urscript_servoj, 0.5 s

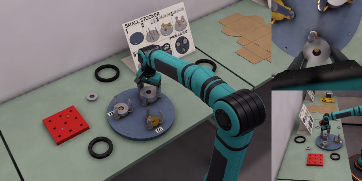R joints -14 -3 113 0 70 53, 589 130 870, 0 0 -100, 63 77 0, 87. Camera -428 429 1899, 70 -16 -69, -24 -97 -2
servoj([-0.2410, -0.0589, 1.9704, -0.0014, 1.2289, 0.9265])
rq_move(53)

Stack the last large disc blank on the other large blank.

servoj([-0.2397, -0.0584, 1.9705, 0.0006, 1.2296, 0.9246])
rq_move(18)
